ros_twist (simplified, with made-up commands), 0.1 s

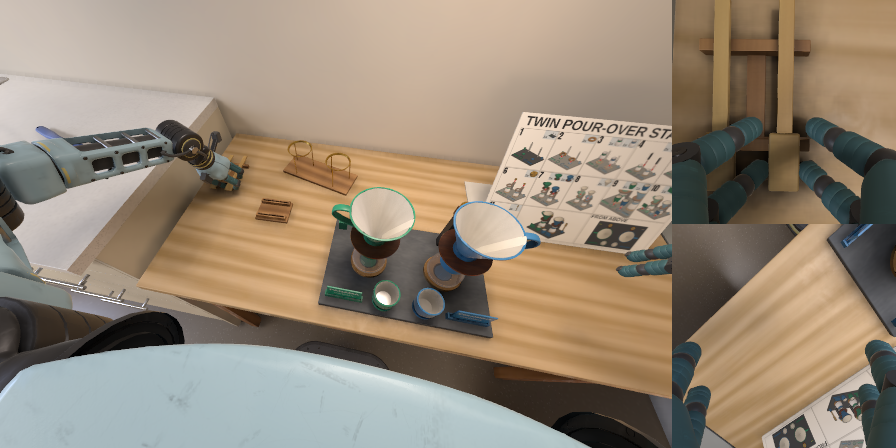R 301 -440 1021, 0 0 -100, 63 78 0, 112, tips 19 -66 131, 19 66 132, -19 66 132, -19 -66 131. L 546 434 806, 36 2 -93, 5 -100 0, 30, tips 18 23 131, 19 -23 131, -19 -19 132, -19 19 131. Base. Head 12 57. Camera 120 14 1341, 53 11 -84, 20 -98 0

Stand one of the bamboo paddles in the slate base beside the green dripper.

right_twist: {linear: {x: 0.000, y: 0.000, z: 0.000}, angular: {x: 0.00, y: 0.00, z: 0.00}}
right_gripper: {position: 0.111}
right_thumb: {thumb_x: 0.000, thumb_y: 0.000, thumb_z: 0.000}
right_index: {index_x: 0.000, index_y: 0.000, index_z: 0.000}
right_middle: {middle_x: 0.000, middle_y: 0.000, middle_z: 0.000}
right_ring: {ring_x: 0.000, ring_y: 0.000, ring_z: 0.000}
left_twist: {linear: {x: 0.000, y: 0.000, z: 0.000}, angular: {x: 0.00, y: 0.00, z: 0.00}}
left_gripper: {position: 0.030}
left_thumb: {thumb_x: 0.000, thumb_y: 0.000, thumb_z: 0.000}
left_index: {index_x: 0.000, index_y: 0.000, index_z: 0.000}
left_middle: {middle_x: 0.000, middle_y: 0.000, middle_z: 0.000}
left_ring: {ring_x: 0.000, ring_y: 0.000, ring_z: 0.000}
cmd_vel: {linear: {x: 0.000, y: 0.000}, angular: {z: 0.00}}
head: {pan: 0.00, tilt: 0.00}
